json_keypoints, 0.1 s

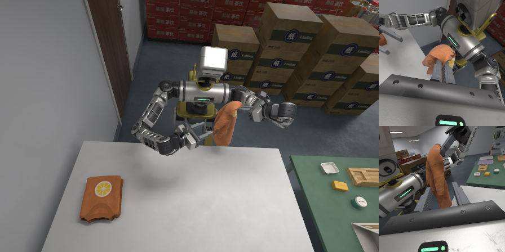R 401 -26 1197, -52 85 -9, 85 53 0, 50. L 323 132 1257, -55 -61 -57, -74 67 0, 5. Base. Camera 935 -180 1892, -62 9 -78, 2 99 10
{"right": {"points": [463.9, -128.1, 1207.2, 371.2, -44.9, 1196.6, 430.8, -8.0, 1196.6]}, "left": {"points": [388.6, 205.3, 1325.7, 313.5, 140.6, 1256.9, 331.9, 124.0, 1256.9]}, "base": [0.0, 0.0, 0.000]}

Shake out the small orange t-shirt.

{"right": {"points": [464.0, -128.1, 1207.2, 371.3, -44.9, 1196.6, 430.9, -8.0, 1196.6]}, "left": {"points": [388.5, 205.1, 1326.0, 315.1, 138.9, 1257.3, 329.9, 125.4, 1257.3]}, "base": [-0.2, 0.0, 0.000]}
